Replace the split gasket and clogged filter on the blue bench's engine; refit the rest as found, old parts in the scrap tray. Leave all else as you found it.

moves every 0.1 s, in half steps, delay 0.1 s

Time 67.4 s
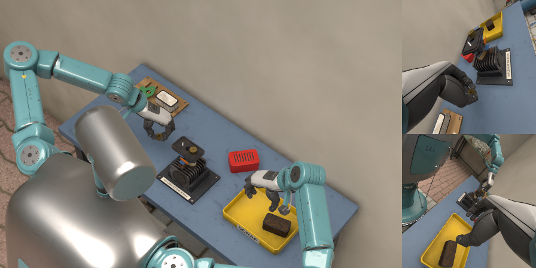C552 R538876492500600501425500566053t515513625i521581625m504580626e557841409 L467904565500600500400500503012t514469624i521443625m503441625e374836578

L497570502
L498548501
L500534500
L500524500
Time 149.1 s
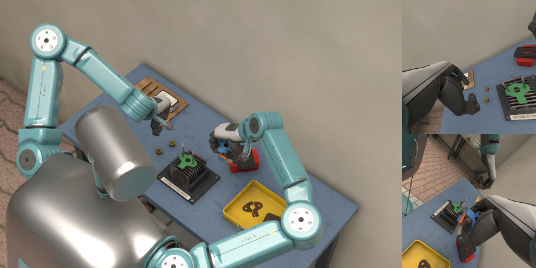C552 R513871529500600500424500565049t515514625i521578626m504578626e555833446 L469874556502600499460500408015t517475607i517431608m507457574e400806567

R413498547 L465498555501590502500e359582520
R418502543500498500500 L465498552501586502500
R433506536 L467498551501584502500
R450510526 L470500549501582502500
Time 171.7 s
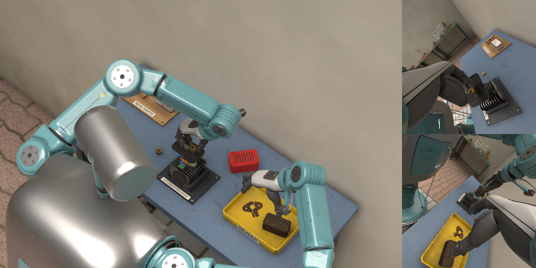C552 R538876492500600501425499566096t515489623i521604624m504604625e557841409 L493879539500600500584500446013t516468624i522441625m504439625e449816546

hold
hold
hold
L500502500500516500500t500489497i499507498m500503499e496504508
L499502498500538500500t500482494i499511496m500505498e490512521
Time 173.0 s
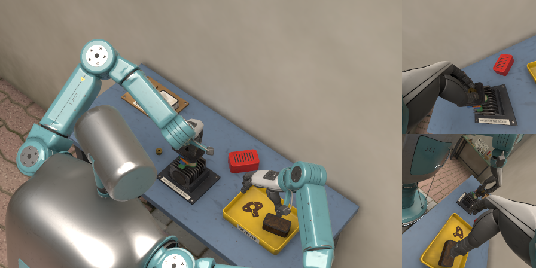C552 R538876492500600501425499566096t515489623i521604624m504604625e557842409 L493880538500600500455500411012t517467624i522441625m504439625e426813564

L494502499500618500500
L494502499500616500500e409546552
L496502501500608500500
L496502501498596501500
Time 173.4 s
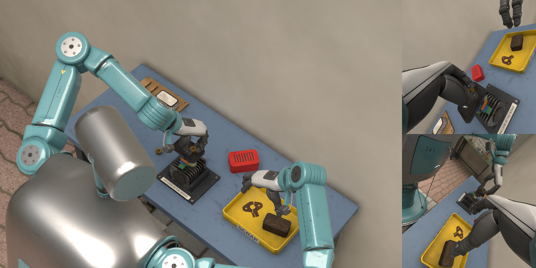C552 R538876492500600501425499566096t515489623i521604624m504604625e557842409 L492880538500600501403500475011t517466624i522441625m504439625e408822575

L497502502498590501500
L497502502500590500500
L497502502499590498500e511586519
L498502504498594501500e538606513
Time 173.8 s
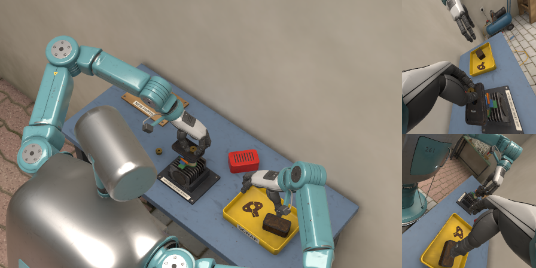C552 R538876492500600501425499566096t515489623i521604624m504604625e557842409 L492880538500600501408499540011t516466624i522441625m504438625e406835580

L498502504498604501500
L498502504500614500500
L498502504500618500500
L499502503501620502500t499481493i499514495m500508497e601502460
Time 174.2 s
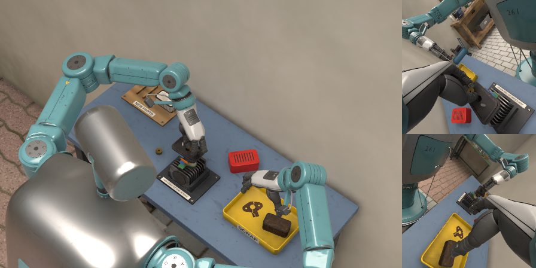C552 R538876492500600500425500566096t515489623i521604624m504604625e557841409 L492880538500600500453500588011t516466624i522441625m504438625e416846579

L501502504501622502500e603486449
L501502502500622500500e593462442
L503502501502622499500e586442434
L503502501503620501500e574430428
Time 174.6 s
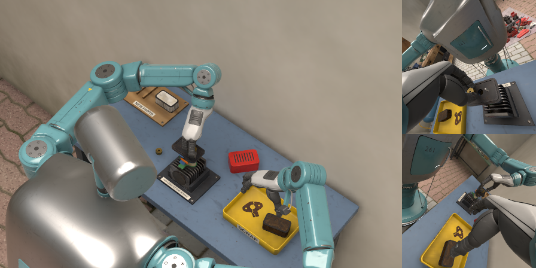C552 R538876492500600500425500566096t515489623i521604624m504604625e557841409 L492880539501600499548501588011t515467624i522443625m503439625e440841566

L504502499503616501500e557414423
L504502499503616501500t501480493i498510496m501507497e543408420
L502502499502618499500e529424432
L502502499503602501500t500488496i499506497m501504498
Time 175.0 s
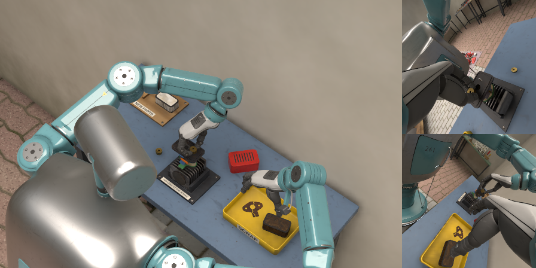C552 R538876492500600500425500566096t515489623i521604624m504604625e557842409 L492880540500600499598500521011t516467624i522443625m503440625e450824550

L501502497503562501500t499498500i500502500m500501500
L499500498502524499500t499501500i501500500m500499500e500488493
L500498500502502499500t498501500i500499500m500498501
L500496500502490499500t498501499i500499499m500497500
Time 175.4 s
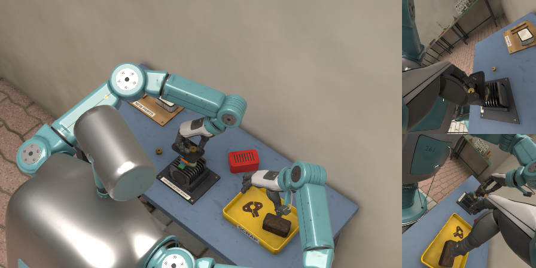C552 R538876492500600500425500566096t515489623i521604624m504604625e557842409 L492880539500600499599500483014t517469625i522441625m503439625e450822548

L500492500502478499500t498502500i500498500m500497500e502498499
L500490500502472499500t499505500i500493500m500495500e501494497
L500494500500482500500t499505500i499491500
L500498500500494500500t499503500i499494500
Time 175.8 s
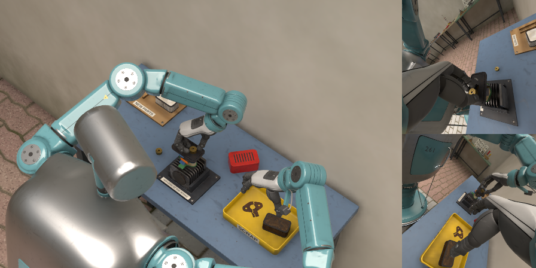C552 R538876492500600500425499566096t515489623i521604624m504604625e557841409 L492879539500600500600500496020t516472625i522438625m504436625e450821548

Lt500500499
L501500502t500499500
hold
L500498500500470500500
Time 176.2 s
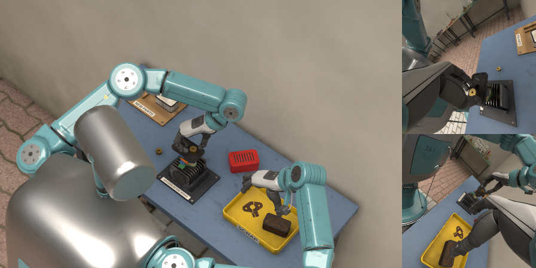C552 R538876492500600500425500566096t515489623i521604624m504604625e557841409 L493878539500600500600500499026t515474624i521432625m504433625e450821548

L499492498502422499500e490524531
L497492499502390499500e470538556
L496496501500382500500e458526562
L497500499498380501500
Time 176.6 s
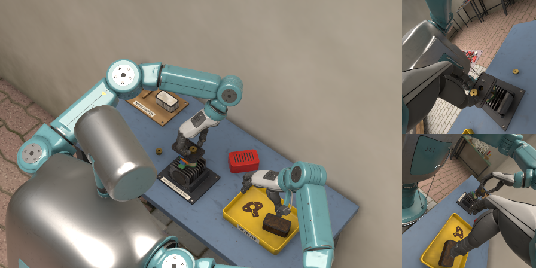C552 R538876492500600500425499566096t515489623i521604624m504604625e557841409 L492877539501600501578499563026t515474625i521432625m504433625e445826557

L498500497498380501500e421522573
L499502498498380501500e406530576
L500500500500380500500
L501498497500380500500
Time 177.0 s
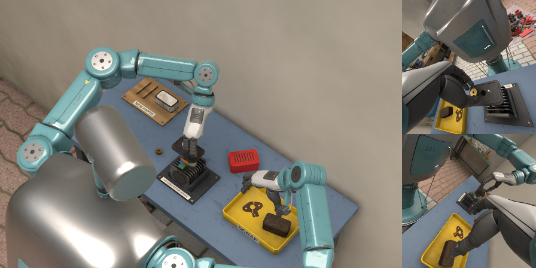C552 R538876492500600500425499566096t515489623i521604624m504604625e557842409 L492877539499600501501499600026t515474625i521432625m504433625e427830571

L499498496501380497500
L501500497499382498500e409446508
L502500499499386498500
L502500499499394498500e451400460
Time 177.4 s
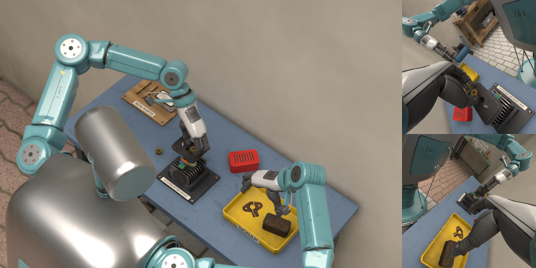C552 R538876492500600500425499566096t515489623i521604624m504604625e557842409 L492877539499600500425499566026t515474625i521432625m504433625e408819574

L502500496499402498500
L502500496500410500500
L502500499500424500500e527374368
L501498502500440500500
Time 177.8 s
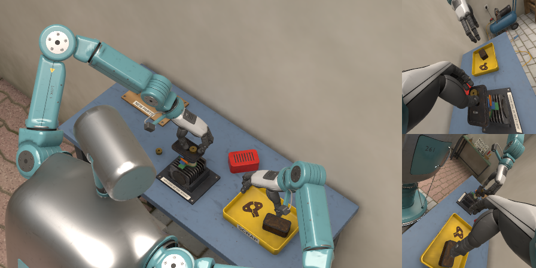C552 R538876492500600500425500566096t515489623i521604624m504604625e557841409 L493877538499600500400499507026t515474625i521432625m504433625e408793554

L499498503500450500500e536430374
L498500501500454500500e526462417
L500500500500454500500e515484461
L501500502499442498500e515496480
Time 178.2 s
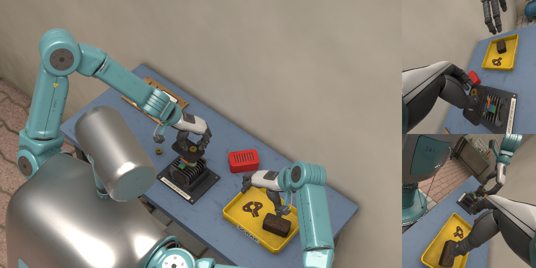C552 R538876492500600500425499566096t515489623i521604624m504604625e557841409 L493877538499600500404499472026t515474625i521432625m504433625e413783536

L502500503500418500500e527504489
L504500502502398499500e545518506
L504500502501386497500e562534521
L502500503501380497500e576550530
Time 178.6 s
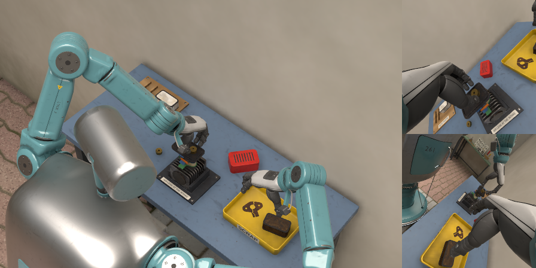C552 R538875492500600501425500566096t515489623i521604624m504604625e557841409 L493877539500600500435500424026t515474625i521432625m504433625e418785535

L499500503500378500500e585568537
L498502501498380501500e586584541
L498506501498380501500e582600543
L497508502501386502500t500496500i500503500m501504500e571606541
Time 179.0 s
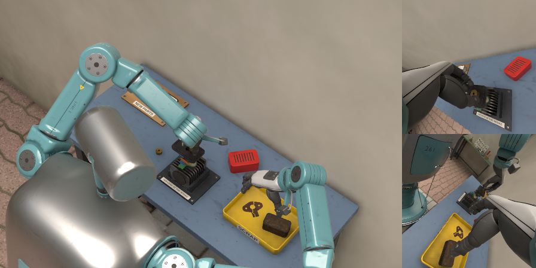C552 R538876492500600500425500566096t515489623i521604624m504604625e557842409 L493877539501600499528499404026t515474625i521432625m504433625e439803545

L497510502501406502500t500495500i500504500m501505500e553594532
L497512502501426502500t500495500i500504500m500505500e538576520
L496512501499434503500t500495500i500504500m500505500e522532497
L498510501500450500500t500500499i500504500m500505500e512488475
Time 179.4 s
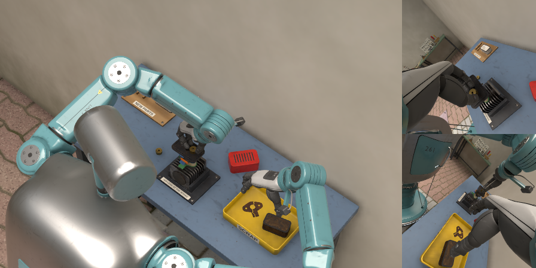C552 R538876492500600500425500566096t515489623i521604624m504604625e557842409 L493879539500600500574500432018t515470625i521436625m504438625e447817549

Lt500499499i500504500m500505500e503484483
L499502503500502500500i500504500m500500499
L499502503498516501500t500499500i500505500m500500499e496510512
L500502500500544500500t500499500i500505500e490520528
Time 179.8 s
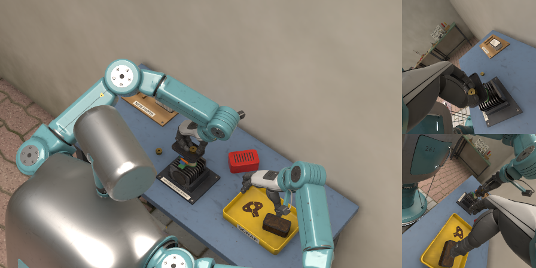C552 R538876492500600500425500566096t515489623i521604624m504604625e557841409 L492880539500600500582500443016t515472624i521440625m504440625e448816546

L503500501499584498500t501495499i500502499m500501500e474488522
L502500499499610498500t501487497i499506497m500504499e456444506
L501500497500618500500t502480494i499510496m500507498e442438510
L501498497501620502500t500479493i499512495m500507497e436474541
